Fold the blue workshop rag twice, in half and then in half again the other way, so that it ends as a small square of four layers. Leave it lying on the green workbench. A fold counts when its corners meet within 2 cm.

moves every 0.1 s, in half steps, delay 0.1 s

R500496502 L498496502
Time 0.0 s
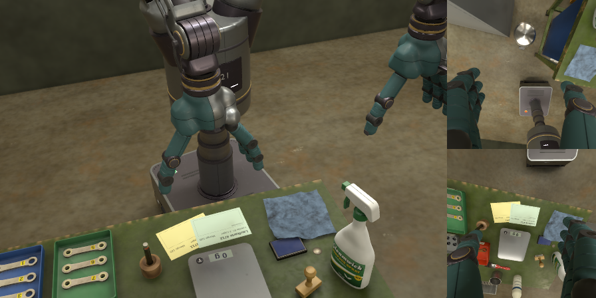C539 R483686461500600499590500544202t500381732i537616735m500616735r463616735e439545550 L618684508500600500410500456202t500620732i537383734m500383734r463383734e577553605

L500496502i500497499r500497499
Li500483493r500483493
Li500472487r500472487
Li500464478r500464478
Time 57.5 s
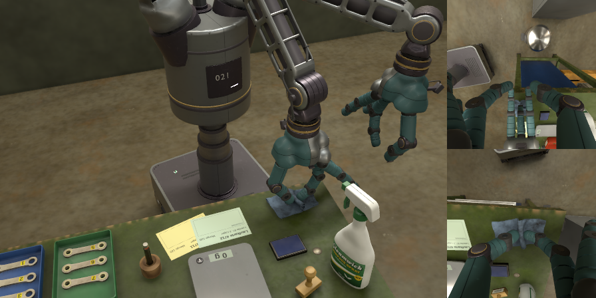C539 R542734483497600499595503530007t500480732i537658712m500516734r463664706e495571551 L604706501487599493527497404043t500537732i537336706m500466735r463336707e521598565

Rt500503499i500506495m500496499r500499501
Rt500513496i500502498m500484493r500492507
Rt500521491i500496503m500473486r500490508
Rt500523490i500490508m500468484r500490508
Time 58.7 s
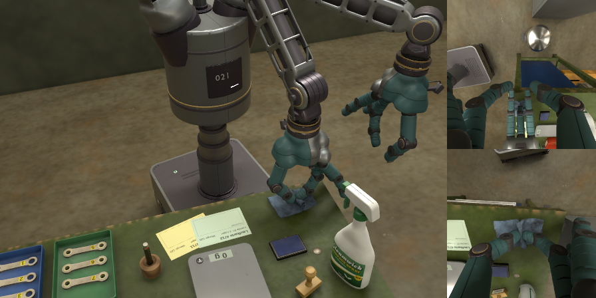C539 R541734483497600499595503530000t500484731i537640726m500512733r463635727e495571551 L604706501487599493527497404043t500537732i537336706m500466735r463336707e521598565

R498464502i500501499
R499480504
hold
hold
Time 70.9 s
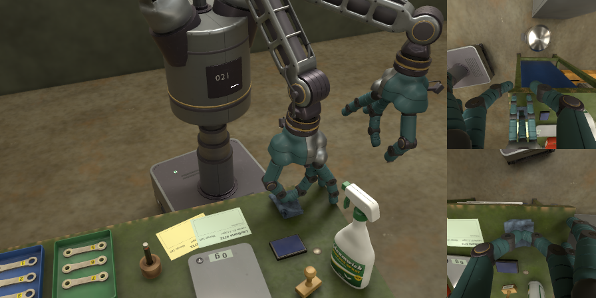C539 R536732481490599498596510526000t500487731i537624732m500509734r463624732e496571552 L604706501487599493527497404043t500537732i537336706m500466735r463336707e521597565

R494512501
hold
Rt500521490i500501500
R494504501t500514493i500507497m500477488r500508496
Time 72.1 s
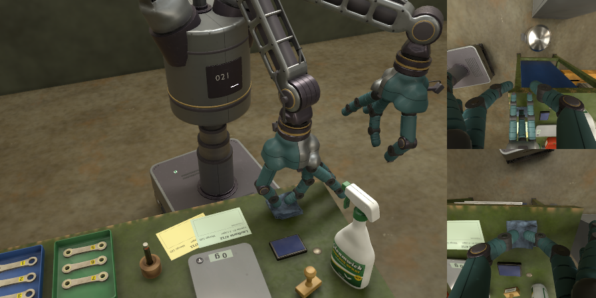C539 R532734480493600498596507526016t500475732i537663707m500520734r463663707e491570549 L604706501487599493527497404043t500537732i537336706m500466735r463336707e522597565

R490500501500500498500t500487500m500518502
R490500501t500487500m500517502
R492500501502500498500t500497500m500514502
Rt500505499i500499501m500499500r500499501
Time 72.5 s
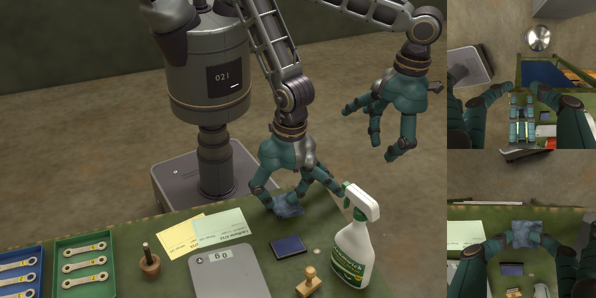C539 R530734479494600498596506526042t500462732i537664707m500533734r463664706e489569548 L604706501487599493527497404043t500537732i537336706m500466735r463336707e521597565

Rt500514497i500493506m500483496r500493506
Rt500501500i500501500m500500501r500501500
Rt500499500m500503501
Rt500506499i500499501m500493499r500498502
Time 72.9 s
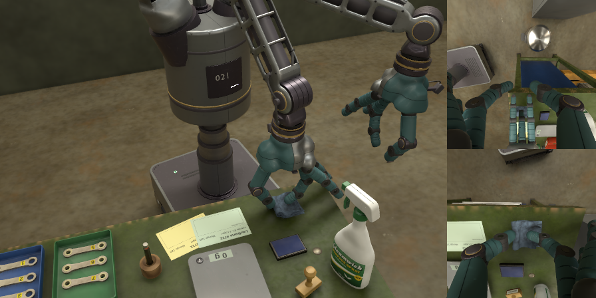C539 R530734479495600499596505527028t500469731i537662709m500526732r463662708e489570548 L604706501487599493527497404043t500537732i537336706m500466735r463336707e521597565

R498498502t500514496i500490508m500481494r500490508
R498496502t500515495m500480493
R498484502t500509498i500490508m500491497r500490508
R500470502t500502501i500491506m500501502r500491506
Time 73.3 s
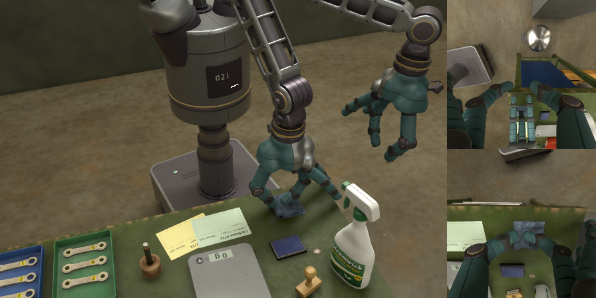C539 R530734479495600499596505526004t500479728i537655714m500511728r463655714e489570548 L604706501487599493527497404043t500537732i537336706m500466735r463336707e521597565

R502454502t500489503i500497502m500514505r500497502
R504444501t500467505i500508494m500537507r500508494
R512430500500500498500t500461504i500515488m500546505r500516488
R518422499502500498500t500460502i500513489m500542502r500513489
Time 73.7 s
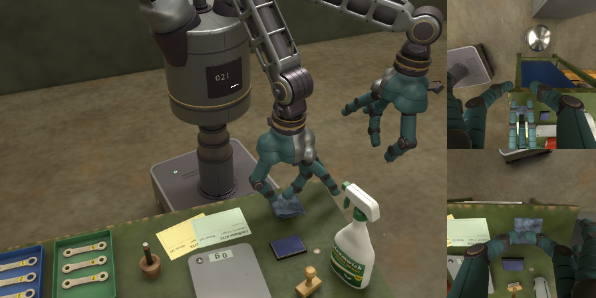C539 R530726479495600499596505527027t500470730i537651717m500525732r463651717e487565550 L604706501487599493527497404043t500537732i537336706m500466735r463336707e521597565

R518432499502500498500t500473500m500525500r500507494
R512450500t500485499
R506474501
Ri500501500
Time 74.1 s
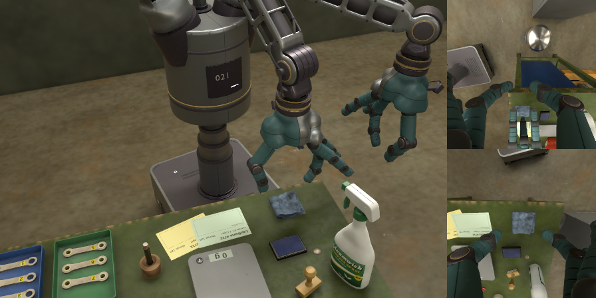C539 R534713479497600499596503527106t500432732i537663707m500566735r463664706e484558553 L604706502487599493527497404043t500537732i537336706m500466735r463336707e522597565

hold
hold
R504508497502502498500
R513520492501502496500
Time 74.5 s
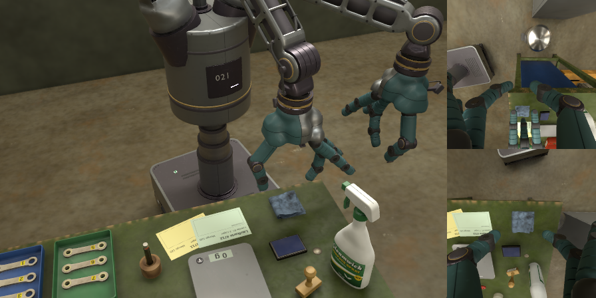C539 R534713479497600499596503527109t500430732i537665706m500567735r463664707e484558553 L604706501487599493527497404043t500537732i537336706m500466735r463336707e521597565

R522536487501502492500
R530544483500502490500
R530546485502502490500
R530542485501502492500
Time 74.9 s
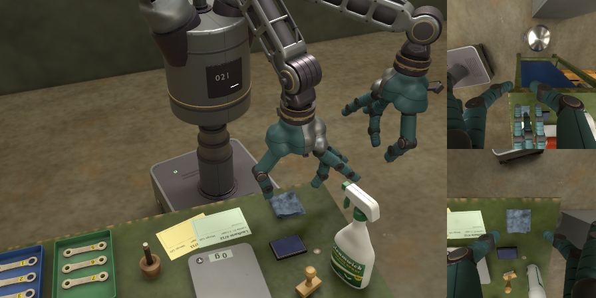C539 R539719476501600501597499525109t500430732i537665706m500567735r463664707e485565548 L604706501487599493527497404043t500537732i537336706m500466735r463336707e521597565

R525534494
R518526501497500496500
R515516506497500496500
R513510506
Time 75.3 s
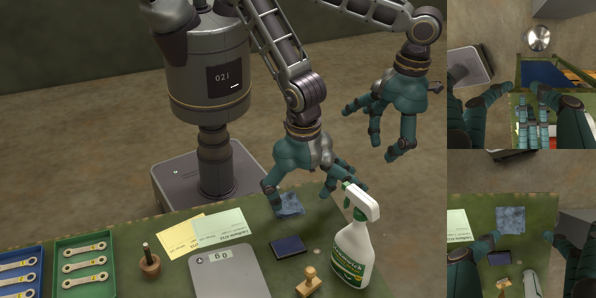C539 R544728474504600502597496524109t500430732i537665706m500567735r463664707e487573545 L604706501487599493527497404043t500537732i537336706m500466735r463336707e521597565

R513508506
R513506506
R515504506
R515502506
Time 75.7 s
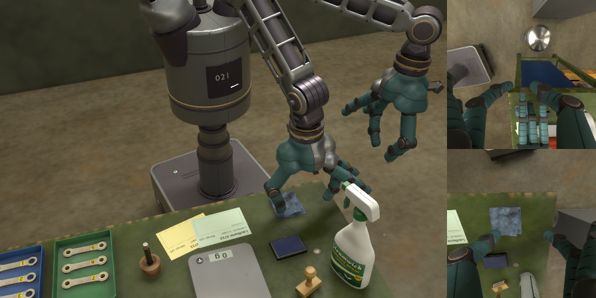C539 R547731475505600502597495524109t500430732i537665706m500567735r463664707e489575545 L604706501487599493527497404043t500537732i537336706m500466735r463336707e521597565

R515500506
R513500506
R509498505
hold
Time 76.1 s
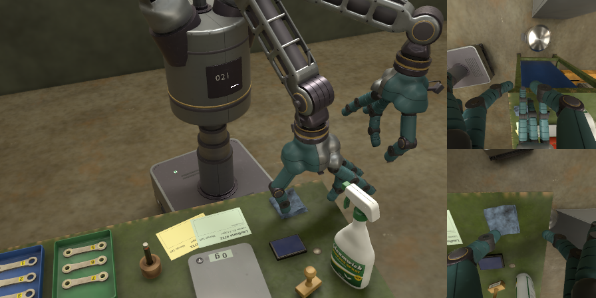C539 R551731476505600501597495524109t500430732i537665706m500567735r463664707e490577545 L604706501487599493527497404043t500537732i537336706m500466735r463336707e521597565

hold
R498496502
R498494502
R500486502
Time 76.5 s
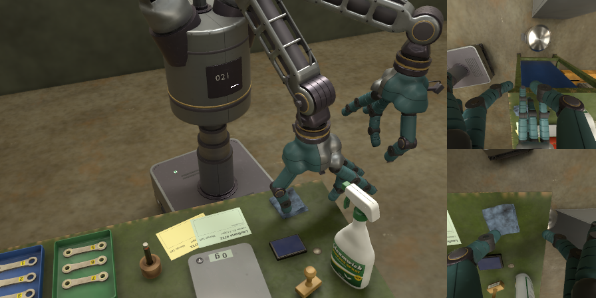C539 R551731476505600501597495524109t500430732i537665706m500567735r463664707e490576545 L604706501487599493527497404043t500537732i537336706m500466735r463336707e521597565

R500474502
R499462504
R493454507500500502500
R479446509499498504500e500474516
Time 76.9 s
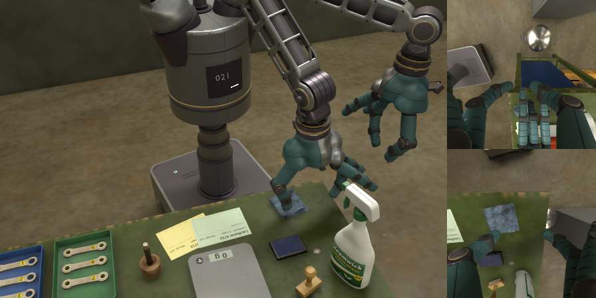C539 R551727476505600501597495524109t500430732i537665706m500567735r463664707e489574546 L604706501487599493527497404043t500537732i537336706m500466735r463336707e521597565

R464438514499498508500
R454438515500498510500
R456442515500498510500
R465458511499498508500
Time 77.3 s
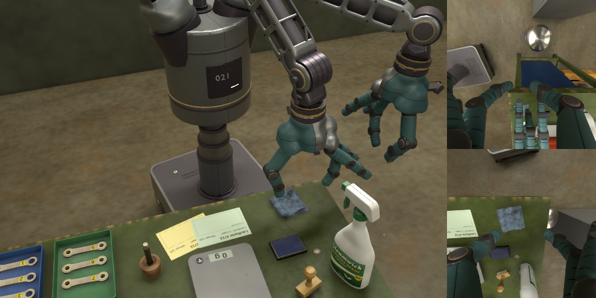C539 R545716478501600500597499525109t500430732i537665706m500567735r463664707e487564551 L604706502487599494527497404043t500537732i537336706m500466735r463336707e522597565

R477472508499498506500
R487484506
hold
hold
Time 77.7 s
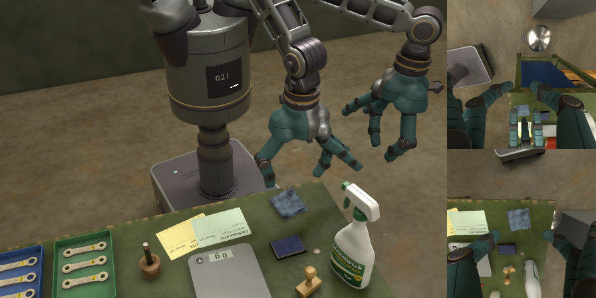C539 R539710479498600499596502527109t500430732i537665706m500567735r463664707e485558554 L604706501487599493527497404043t500537732i537336706m500466735r463336707e522597565

hold
hold
hold
hold
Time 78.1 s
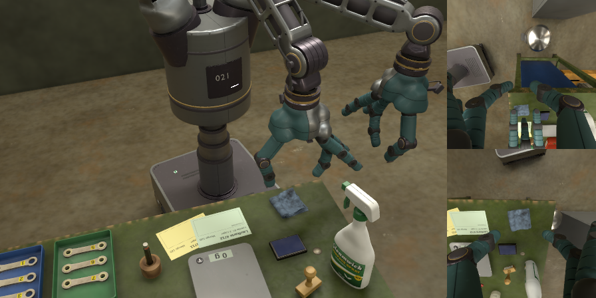C539 R539710479497600499596503527109t500430732i537665706m500567735r463664707e486558554 L604706501487599493527497404043t500537732i537336706m500466735r463336707e521597565

hold
hold
hold
hold
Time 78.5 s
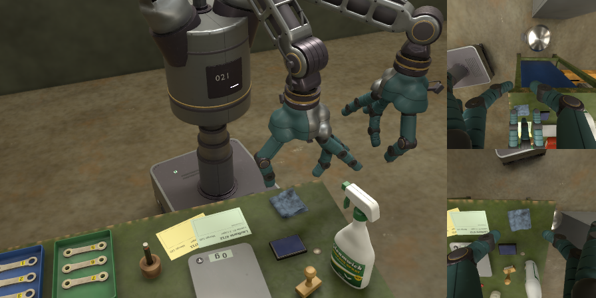C539 R539710479497600499596503527109t500430732i537665706m500567735r463664707e486558554 L604706501487599493527497404043t500537732i537336706m500466735r463336707e521597565

hold
hold
hold
hold
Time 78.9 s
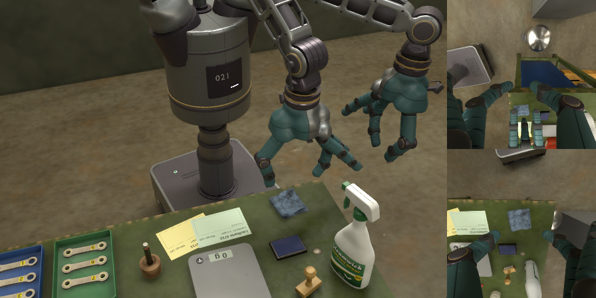C539 R539710479497600499596503527109t500430732i537665706m500567735r463664707e486558554 L604706501487599493527497404043t500537732i537336706m500466735r463336707e521597565

done
